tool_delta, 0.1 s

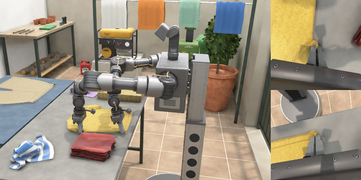R -69 906 1586, 25 97 -8, -18 -4 -98, 2. L -329 907 1584, 0 100 1, -18 1 -98, 4. Base. Camera 923, 1 37 93, 100 -1 0

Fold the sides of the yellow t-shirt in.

R499500502500500500498 L500502503500500500496 B500500500
